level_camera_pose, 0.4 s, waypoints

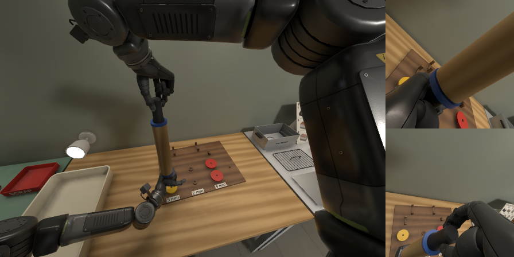R -108 171 353, -1 100 -4, 34 4 94, 23, tips 14 29 124, 25 67 125, 6 66 125, -10 41 58, -21 41 53. L -54 524 368, 86 8 50, 51 -15 -85, 5, tips -12 -15 119, 20 -36 71, 6 -35 70, -9 -31 66, -20 -30 63. Base. Head -15 36. Camera 647, 0 59 80, 100 0 0
R473543338499600496534504594023t500500500i500500500m500500500r500500500l500500500 L486631342586508550551485415005t500500500i500500500m500500500r500500500l500500500 B500500500 E500500

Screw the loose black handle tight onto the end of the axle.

R472543338499600496579503561009t507536483i496477492m499481491r499500499l500501499 L486631342586509550551486415007i500499497m500498497r500498496l501498497
